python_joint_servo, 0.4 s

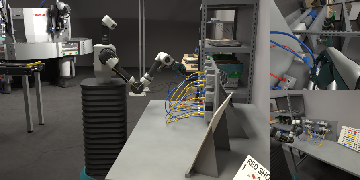R joints 41 1 108 22 -94 -74, 616 -196 252, 67 -26 -69, 35 94 -2, 3, tips 20 33 107, 18 58 108, 7 45 63, -10 43 55, -22 42 50. Torso joints 373. Base. Camera 210 -2353 651, 1 97 -22, 100 -1 -1
arm.servo_j([0.707, 0.016, 1.879, 0.376, -1.635, -1.297])
arm.gripper.move(0.003)
arm.move_thumb(0.020, 0.033, 0.107)
arm.move_index(0.018, 0.058, 0.108)
arm.move_middle(0.007, 0.045, 0.063)
arm.move_ring(-0.010, 0.043, 0.055)
arm.move_little(-0.022, 0.042, 0.050)
torso.move(0.373)
base.move(0.000, 0.000, 0.000)

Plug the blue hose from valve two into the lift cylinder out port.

arm.servo_j([0.965, -0.020, 1.504, 0.448, -1.548, -1.403])
arm.gripper.move(0.000)
arm.move_thumb(0.021, 0.055, 0.093)
arm.move_index(0.023, 0.038, 0.094)
arm.move_ring(-0.010, 0.044, 0.055)
